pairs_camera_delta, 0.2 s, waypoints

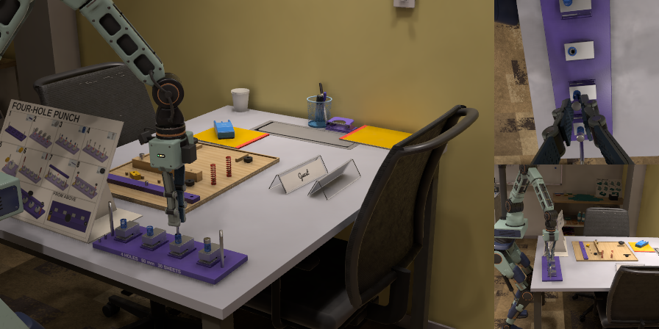R -155 112 1608, 4 95 32, 38 -30 87, 14. Base. Camera 762, -2 -94 -34

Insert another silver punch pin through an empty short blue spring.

position x=+0 y=+5 z=+2 grip=-7 | base forward=+0 left=+0 turn_left=+0.0
